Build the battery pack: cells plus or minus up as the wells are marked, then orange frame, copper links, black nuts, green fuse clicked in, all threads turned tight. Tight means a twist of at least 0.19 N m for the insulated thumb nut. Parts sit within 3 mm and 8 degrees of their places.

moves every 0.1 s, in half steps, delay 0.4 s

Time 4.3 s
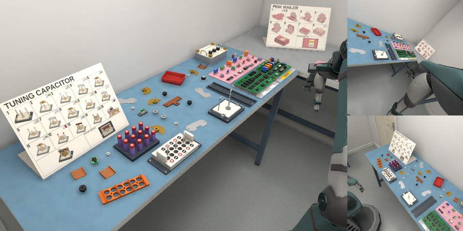C537 R610612428500600500516500599096t515488623i521606624m504606625e600628343

hold
R500498500
R500490500e500490500
R500480500e500480498
R500472500e500470498
R500464500e500464500
R500454500e501458504
R500448500e502456511
R500454502e501458506
R500460502e500460500
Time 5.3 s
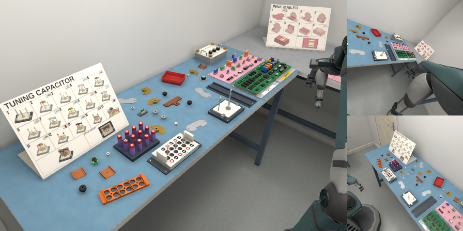C537 R610607428500600500516500599096t515488623i521606624m504606625e600624343

R500460500e500460498
R500458500e500460500
R500458500e500458500
R500458500e500458500
R500460500e500460498
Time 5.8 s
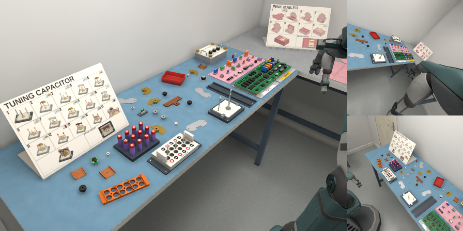C537 R610595428500600500516500599096t515488623i521606624m504606625e600613344

R500458500e500460500
R500460500e500460498
R500460500e500460500
R500460500e500460500
R500460500e500460500
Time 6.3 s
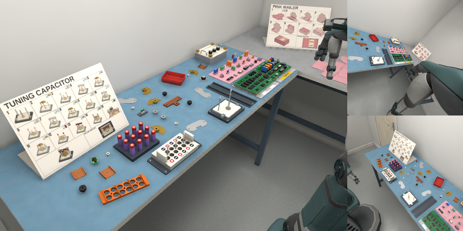C537 R610584428500600500516500599096t515488623i521606624m504606625e600602344

R500462500e498460498
R500462500e500460498
R500460500e500460498
R500460500e500458500
R500460500e500458500
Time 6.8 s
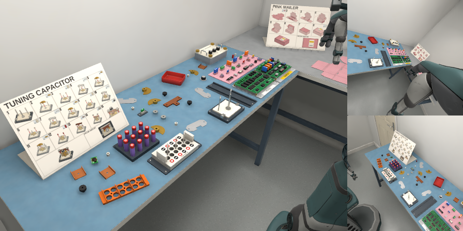C537 R610572428500600500516500599096t515488623i521606624m504606625e601591344

R500458500e500460500
R500458500e500460500
R500462500e500460498
R500466500e499460494
R500474500e499464487
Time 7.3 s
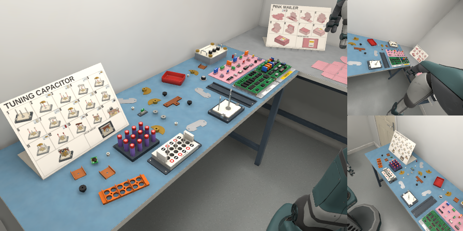C537 R610561428500600500516500599096t515488623i521606624m504606625e600579344

R500484500e498478491
R500494500
hold
hold
hold
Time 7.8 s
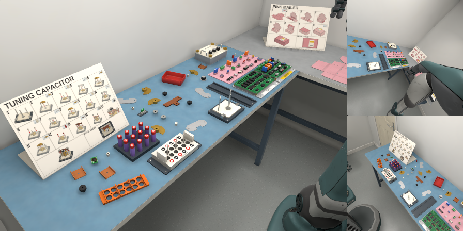C537 R610552428500600500516500599096t515488623i521606624m504606625e600569343

hold
Ri499500500m500492500
Ri497500500m500470494
Ri495500500m501447474
Ri495500500m502449453
Rm502470457
Rm501490475
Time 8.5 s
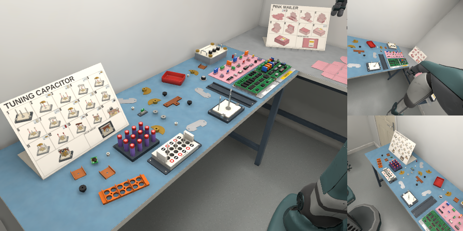C537 R610551428500600500516500599096t515488623i521606624m504606625e600568342

Rm501498491
hold
R498500502t500505502i500491502m500500499
R489500504500496500500t500512502i500483502
R478502508500490500500t500512501i500484501
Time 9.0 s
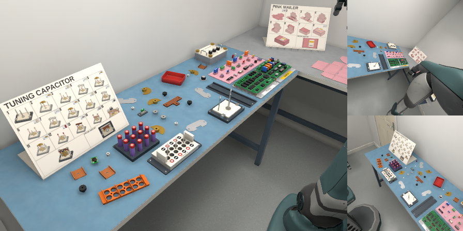C537 R610551428500600500516500599072t515488623i515605624m506544577e600568343

R458506514500482500500t500511500i500489500
R439510520500474500500t500507500i500490500
R419516524500468500500i500488500
R404522528500464502500t500503498i500489500
R396530529500464502500t500508499i500488499
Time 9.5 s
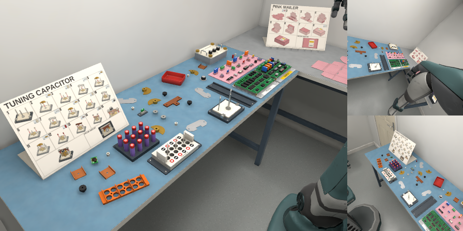C537 R608551428500600500513500599056t515496625i515590626m506544574e601568343

R393536530500466502500t500510500i500493500
R394542528502468502500t500511500i500495500
R394548528502470502500t500511500i500496500
R396554525500474502500t500511500
R400558526500476502500t500507500i500499500
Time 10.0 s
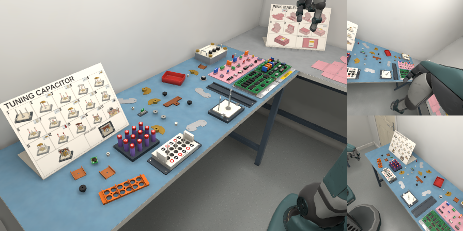C537 R587556435501600500484500599037t515507624i515574625m506544574e605567345

R402562526502478502500t500507499i501490498m500500499
R405566523502480502500t500503500i500499500m500499500
R408570521500482502500t500509498i500492498m500500499
R411572522500484502500t501519495i502484495m500500497
R413576524500486502500t500502500i500499500m500501500
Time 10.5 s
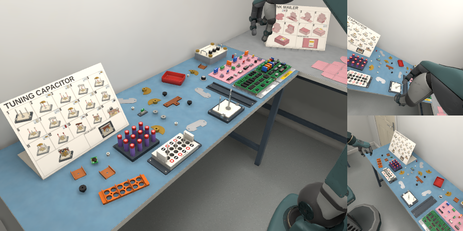C537 R561570443501600500458501591018t515522625i515568625m506544574e607567351

R415578523500488502500t500494502i499509502m500500502
R418580521502488502500t499490503m500500502
R420580520502488502500
R424582521500490500500
R424586521500490500500
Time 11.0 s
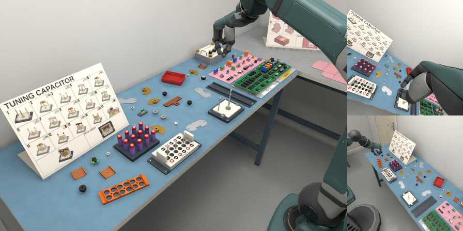C537 R538589450501600500444501583000t516537622i517554622m506544572e603566359

R426588519502492502500
R429588517502492502500
R431588518500492502500
R432590520500494500500
R433590518502494502500
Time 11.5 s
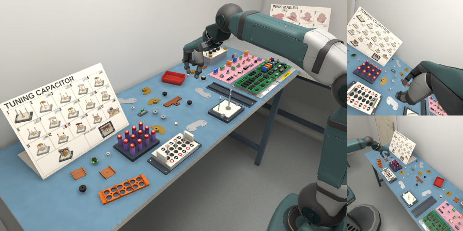C537 R517611456501600499436501576013t515527625i515566625m506544574e595567369

R435590519502494502500
R437592519500494500500
R439592518500494500500
R446582515
R454568513502496502500
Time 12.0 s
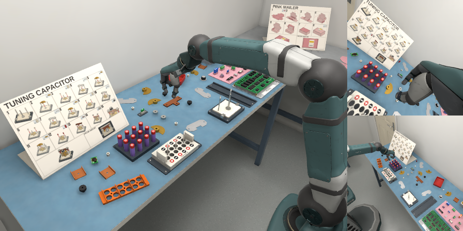C537 R498635462500600500430500572013t515527625i515566625m506544574e582572381

R468550507
R478530506
R489514502
hold
hold
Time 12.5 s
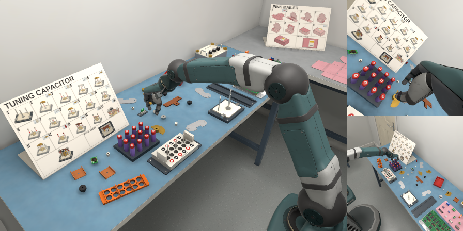C537 R483658467500600500427501568013t515527625i515566625m506544574e568580392

hold
R505506497
R508514493
R511526488
R514536484500498500500
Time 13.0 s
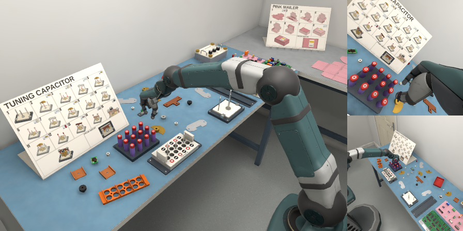C537 R480662467500600500427500568013t515527625i515566625m506544574e566583393

R516544485
R513550488
R508550493
R503546497
R500532498
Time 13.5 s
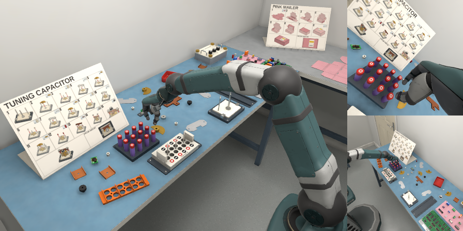C537 R483669464500600500426500568013t515527625i515566625m506544574e567582393

R500518500500500500500
R500508500
hold
hold
hold
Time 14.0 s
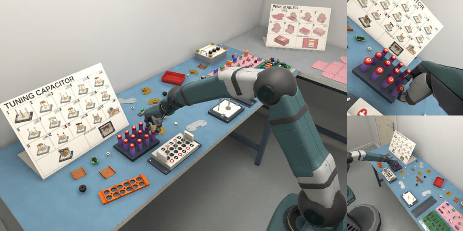C537 R484680463500600500426500568013t515527625i515566625m506544574e565584394

Rt500506500i500496500
hold
Rt500506500i500496500
Rt500505500i500496500
Rt500502500i500499500
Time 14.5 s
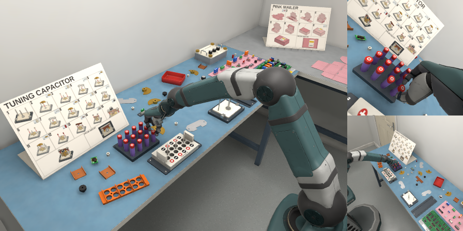C537 R484680463500600500426500568013t515527625i515566625m506544574e564584395

Rt500504499i500497499m500500498
R500488500m500500497
R500468500t501506498i501494499m500500497
R502440500m500500497
R502416500t500505499m500500497
R514418503498506502500
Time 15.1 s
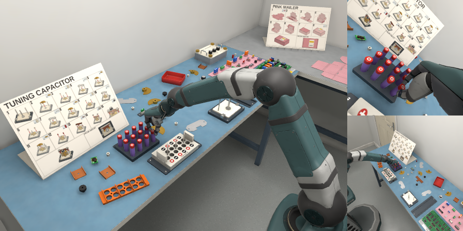C537 R484680463500600500426500568006t515533625i515563626m506544574e564584395

R535442510495516505500
R554472516492524507500
R568492519492528510500
R573502520492532510500
R577506521491534512500
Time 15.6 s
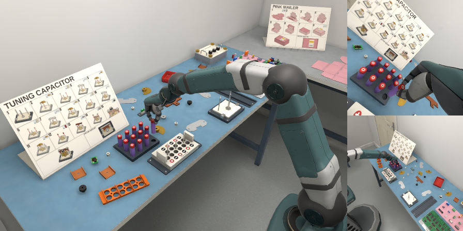C537 R485664463499600500427500569005t515533625i516562626m506544569e569579390

R577506521491534512500
R577504521493532513500
R577504521495532513500
R579506521495534513500
R579506521495532513500
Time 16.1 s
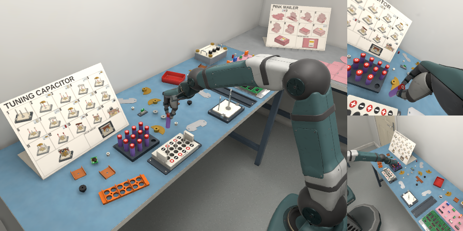C537 R502661467488599494449500586005t515533625i516562626m506544569e579574387

R579506521495532513500
R568520517497528512500
R550544513498520508500
R529566508499512504500
R513582505
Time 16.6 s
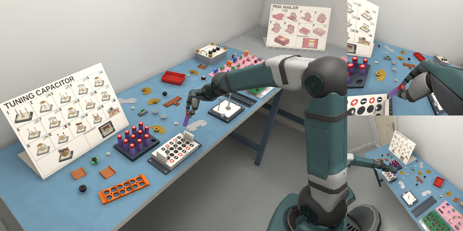C537 R522663472473596494478500598005t515533625i516562626m506544569e588571383

R511572504501496494500
R516544510503488486500
R523522515504482480500
R525512518503478476500
R523514515503476476500
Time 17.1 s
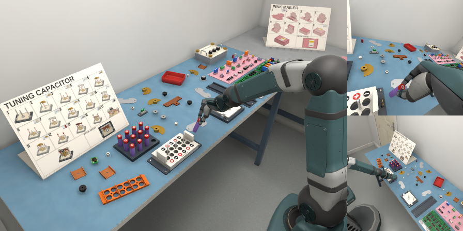C537 R533676475466594498494500600005t515533625i516562626m506544569e588572387

R519514514505474477500
R520514512507472477500
R518516512509472477500
R518522510508476481500t501505499
R516530510507480485500
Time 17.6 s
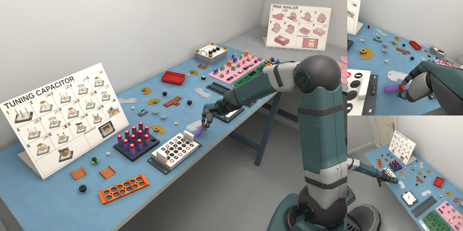C537 R539684478484599496477500597005t515533625i516562626m506544569e587575393

R515532507506486489500
R511526506503492495500
R505518503
R502508500500500500500
R502500500500500500500
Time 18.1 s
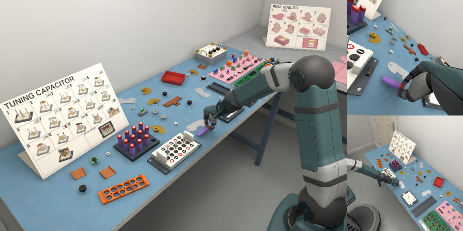C537 R545690482503600502455500589004t515533625i516562626m506544569e586577398

hold
hold
R500500500
Rt501504499i500497499
Rt500501500i500499500
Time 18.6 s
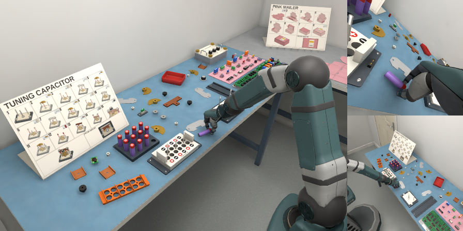C537 R546694482506600503452500588004t515534625i516562626m506544569e585579400

Rt500499500i500501500
Rt500497500i500503500
Rt500495500i500505500
Rt500492500i500507500m500500502
Rt500494500i500504500
Rt500497499i500501499m500500502
Rm500500502
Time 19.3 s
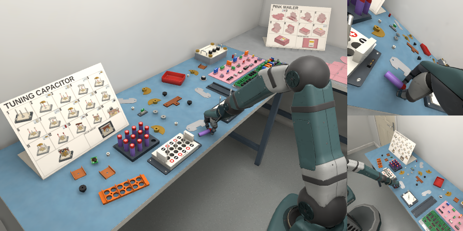C537 R546694482506600503452500588007t515532625i516563626m506544569e585579400

Ri499499500m500500502
R498500500m500500502
R487498493500496500500m500500502
R472498486500494500500
R456500478498494502500
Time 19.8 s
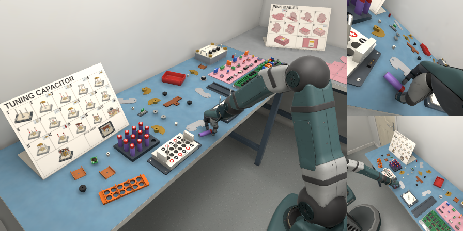C537 R546694482506600503452500588016t515525625i516568625m507544571e585579400

R447502472495494503500
R456502478495496503500
R472502486m500500501
R487502493
hold
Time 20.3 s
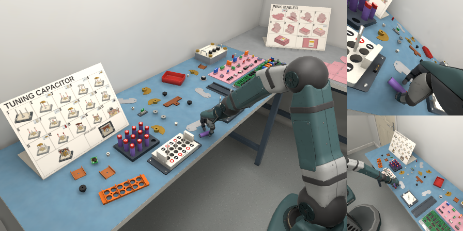C537 R541693480505600503449500586015t515525624i515568626m507544573e583579399

hold
hold
Rt500504500i501494500
hold
Rt500504500i501494500
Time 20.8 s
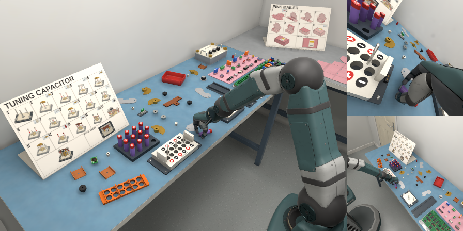C537 R534694476504600501447501585015t515525624i515568626m507543574e581579399

Rt500504500i500494500
Ri500494500
Rt500499500i500497499
Rt500501500m500500499
Rm500500498
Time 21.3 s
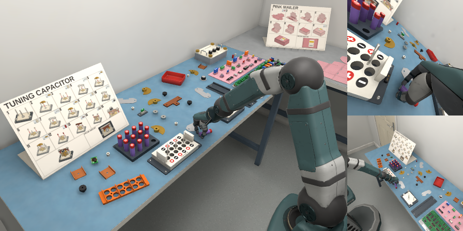C537 R534694476504600501447501585009t515529624i516562626m507543574e581579399

R500496500500498498500
R502490500502496498500t500502499m500500498
R503478503505492497500
R507466504508488493500
R513460507508486490500
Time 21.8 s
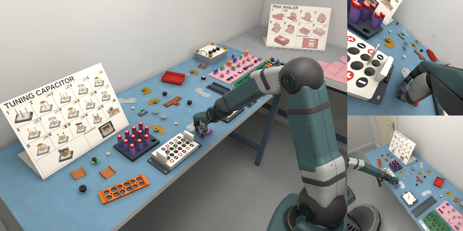C537 R534694476504600501447501585008t515529625i516560625m507544574e581579399

R516456510511484488500
R518456510511480486500
R516452510514478484500
R511456506513480488500
R505466503508486491500
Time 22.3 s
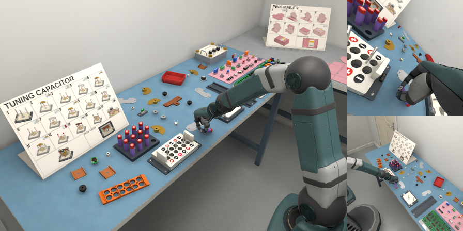C537 R536687478509599506440500580008t515529624i516560625m507544572e583576395

R502480500505492495500i500499500
R500492500503496497500t500503501i500497501m499500503
hold
R500500500500500500500t500504500i501495500m500500502
Rt500505500i501494499
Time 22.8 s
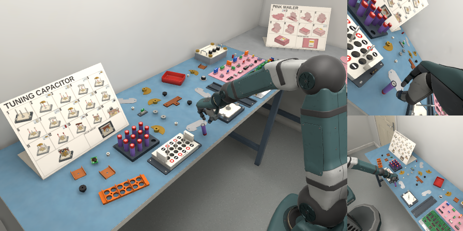C537 R540676480518597519427500569006t515530624i516558625m507544572e587573389

Rt500505500
Rt500505500i500497500
Rt500505500
Rt500505500
Rt500502499i500498499
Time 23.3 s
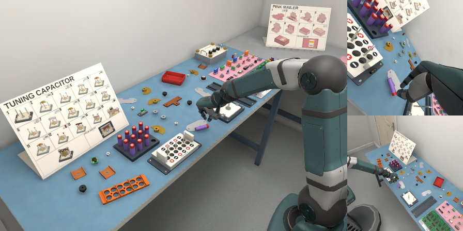C537 R540675480519596521426500567000t515534624i516554626m506544574e588573388

Rt500503499i501496499m500500499
Rm500500498
Ri500498499
R495504503498504502500t500497500i499503501
R492510507493508505500t500490500i499513501m500500501
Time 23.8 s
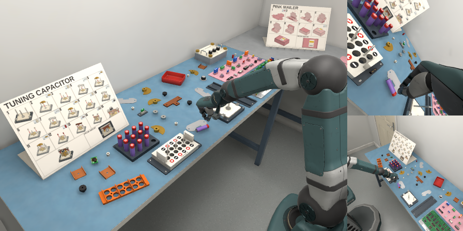C537 R540675480518596521426500567000t515540625i517552626m506544574e588573388

R487518512490514508500t500487500i498518501m500500502
R483522513487520512500i498517500
R478524516486524516500i499508499
R480528516486526516500
R483532513489522514500
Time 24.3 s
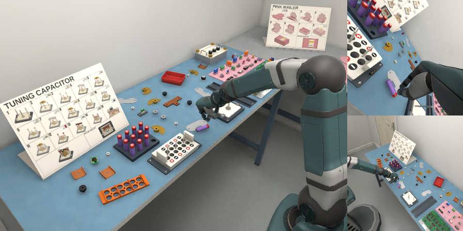C537 R539675480517597518428500569000t515536625i516554626m506544573e587573390

R488534510492516510500
R491538504494510507500
R495540503497506503500
R500538502
R500530500
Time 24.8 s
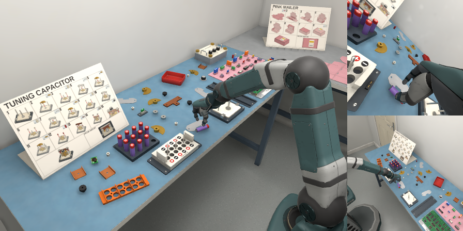C537 R534683484507600503444501583015t515525625i515568625m507544574e583578397

R500520498
R500510500
hold
Ri500501500
hold
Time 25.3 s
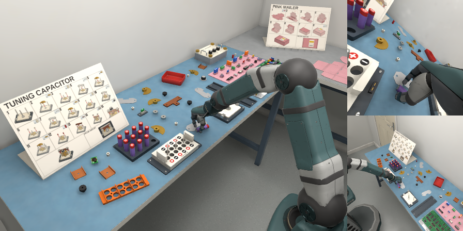C537 R532693485504600500448502586016t515525625i515568625m507544574e580582403

hold
Rt500507499i500497500
R500500498
Rt500506500i500496501
Rt500504500i500501500
Rt500503500
Rt500504500
